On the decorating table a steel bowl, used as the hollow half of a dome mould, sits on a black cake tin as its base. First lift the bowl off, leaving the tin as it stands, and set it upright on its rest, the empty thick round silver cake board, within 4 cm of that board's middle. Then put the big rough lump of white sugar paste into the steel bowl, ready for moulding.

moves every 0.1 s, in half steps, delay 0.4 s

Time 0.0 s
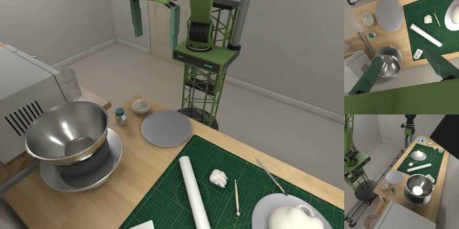C544 R489553375500600500582500443104e522459481

hold
B500500505
B500500518
B500500535
B500500550
B500500560
B500500564
B500500563
B500500557
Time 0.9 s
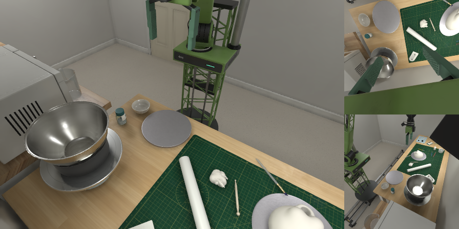C544 R508553369500600500587500451104e531459478

B500500546
B500500531
B500500513
hold
hold
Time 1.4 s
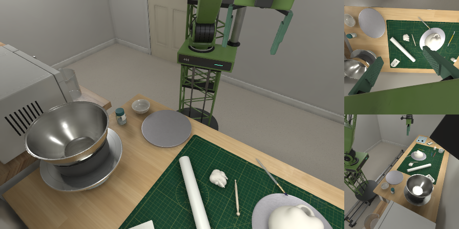C544 R554553364500600500596500472104e552459475

hold
hold
hold
R488506498
R471514496500500500492
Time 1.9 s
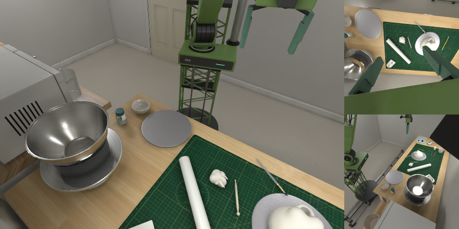C544 R558553364500600500596500474104e554459475

R446526491
R426534488500502502485
R413540484501502504500
R409544483503502506493
R407544485503504506500
R407544485501504506493
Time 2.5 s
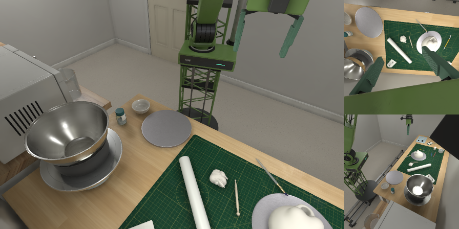C544 R547558362499600500596501473089e549460473

R407544485501502506500
R407544483501502506493
R405544485501502506500
R405542485501504506492
R407544485501504506500
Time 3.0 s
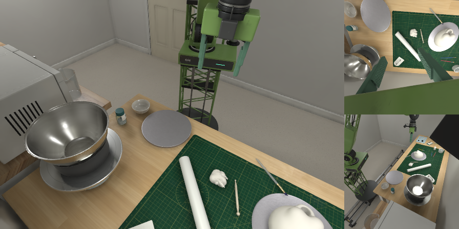C544 R524569358495600502595505471075e539466464

R409546483501502506495
R407546485503502508500
R407544485501504508500
R409548485501504506500
R409546487501502506500
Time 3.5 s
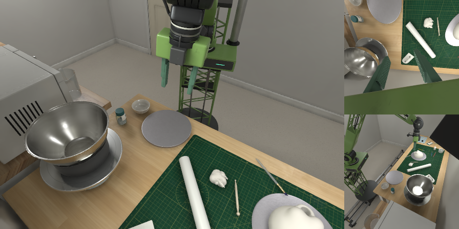C544 R498581354491600504594510468058e527474454

R409550487501502506500
R411552486501502506500
R411554486501504506500
R415556488
R424560491501502504500
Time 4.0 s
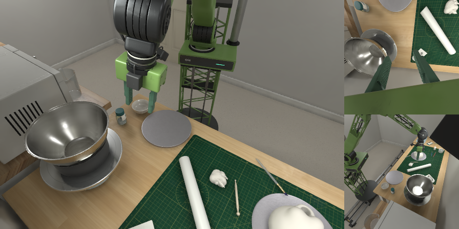C544 R473594350486599506593516466056e513484445

R434558493
R457548494
R478532499
R492514501
R498504500
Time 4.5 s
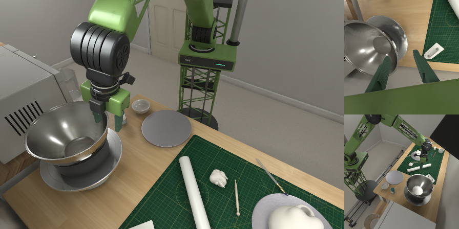C544 R450610347482598507591519464056e500497436

hold
hold
R498510500
R496524501
R492544503
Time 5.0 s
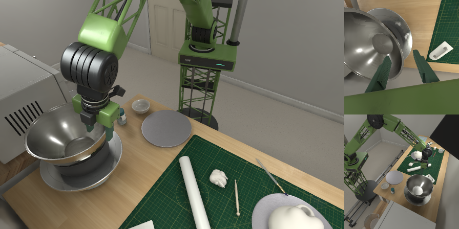C544 R445616346482598507591520464056e498499435

R489558506
R488562504
R490556503500500500480
R494540503
R496526503
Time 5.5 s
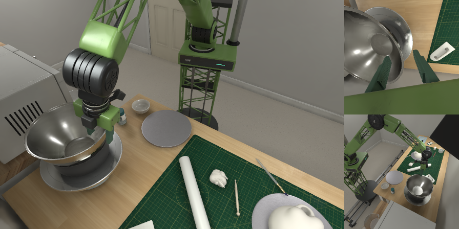C544 R444623347482598507591520464056e496503433

R498512502
hold
hold
R500500500500500500464
hold
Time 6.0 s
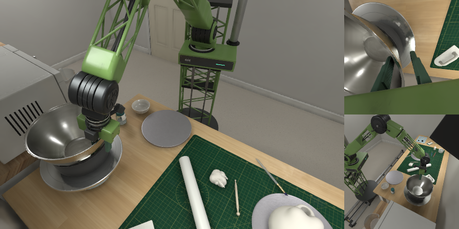C544 R442635348482598507591520464036e493507430

hold
hold
hold
hold
hold
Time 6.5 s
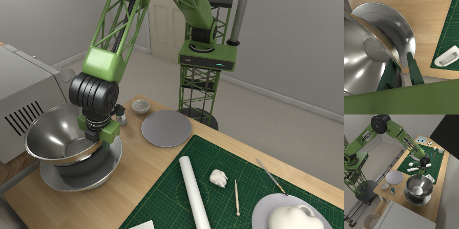C544 R442635348482598507591520464015e493507430

hold
R500490498
R500478500
R498458500
R498442500
R500434500
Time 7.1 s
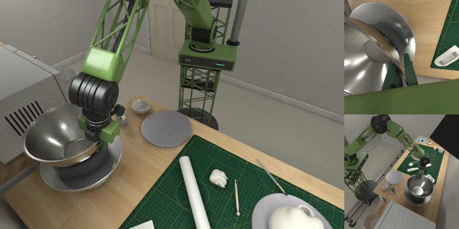C544 R442634347483598507591519464013e493507430

R500434500
R500450500
R500472500
R498488500
hold
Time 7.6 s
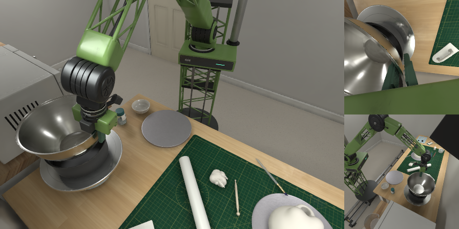C544 R442621347483598507591518464013e495501435

hold
R500498500501500504500
hold
R500496500
R500498500503500504500
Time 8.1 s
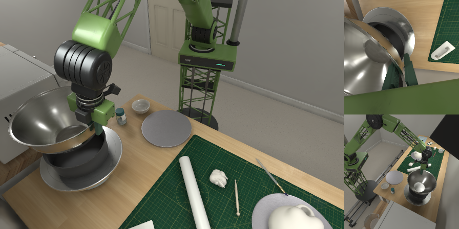C544 R442616348483598507591518464013e496499436

R500498500
R505498503
R514496512
R534496527
R559496544
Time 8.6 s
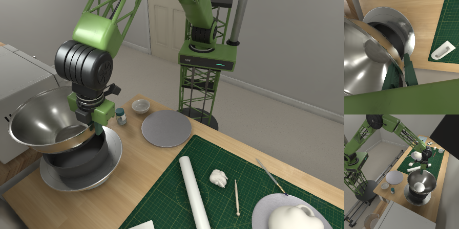C544 R442616348482598507591520464013e496499436

R574496554
R579494559
R581496561
R584498563
R584500563
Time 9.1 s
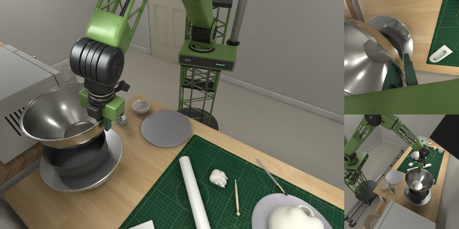C544 R454616356481598507591520464013e503491441

R583502561
R581508561
R581512561
R581516559
R579522559
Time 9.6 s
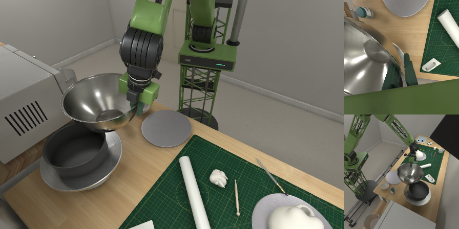C544 R477616373481598507591520464013e516478452

R577530558
R575536558
R572546554
R568556549
R561568544
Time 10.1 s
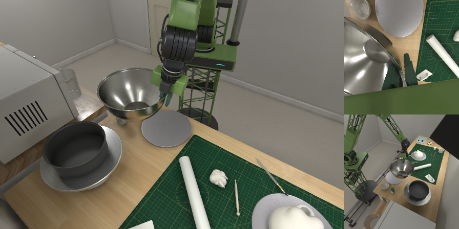C544 R497622388481598507591520464013e528471457

R552576539
R541584531
R530592524
R520590515
R511578508
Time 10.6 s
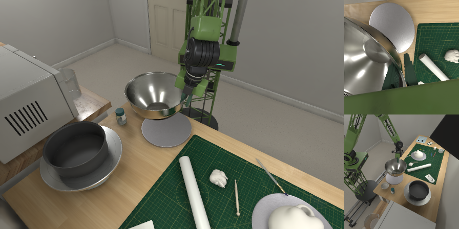C544 R517640403482598507591520464013e536475451

R505556505
R500536502
R500520500
R500514500
R500510500
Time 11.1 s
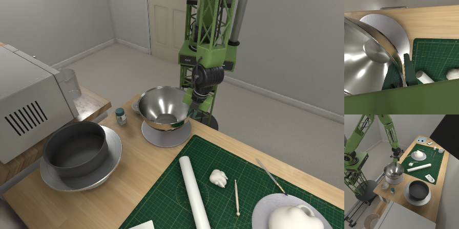C544 R522663407482598507591520464013e537489434

hold
hold
hold
R498502500500500498531
hold
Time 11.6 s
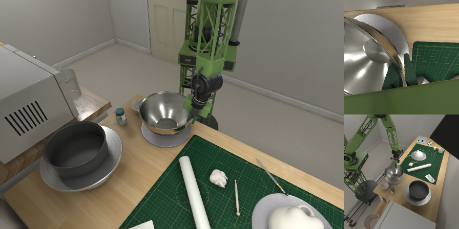C544 R522667407481598507591521464013e538493431

hold
hold
hold
hold
hold
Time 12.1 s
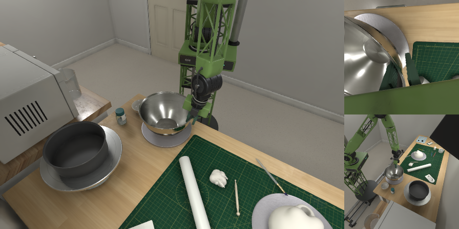C544 R522667407482598507591520464032e537493431

hold
R504486499
R506470497
R510446497
R513428492500498498500
R518428483500496498500
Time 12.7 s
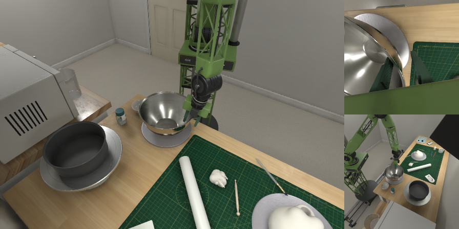C544 R523666407482598507591520464044e537492431

R522442467500490498512
R530466439501482494500
R535484416501474492522
R535500404499470490500
R535508402499470490521
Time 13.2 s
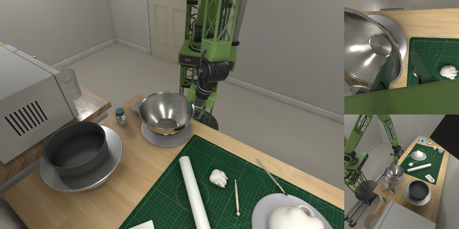C544 R527649403482598506593519468048e542481443

R535512402499470490500
R535514402499470490517
R535516404499470490500
R533522406499470490500
R531532409497470490500
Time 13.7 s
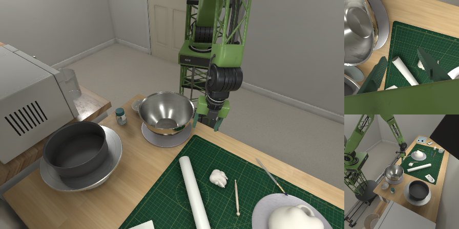C544 R537649377490599503599510494085e545487436

R530544415497474490500
R525558432499484494500
R517568451500492498500
R508558475
R503538492
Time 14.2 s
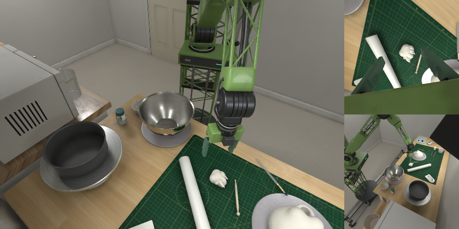C544 R546656352499600500598501522095e548501422

R500516498
hold
R500500500
hold
R500502500500500500497
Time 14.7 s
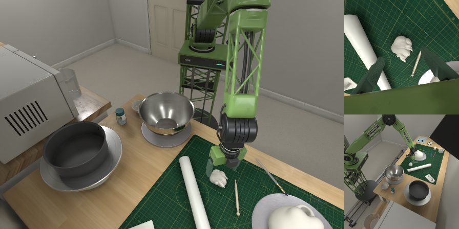C544 R548669345500600501597500525095e549512414

R500508500
R500520500
R500538500
R500552500
R500552498
R500544498
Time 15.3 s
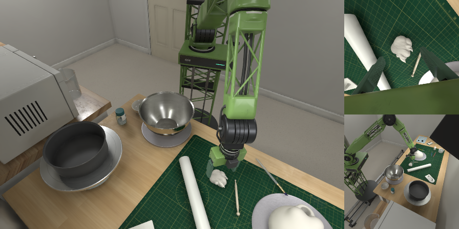C544 R548671345500600500597500525092e549514413

R500532500
R500520500
R500510500
hold
hold
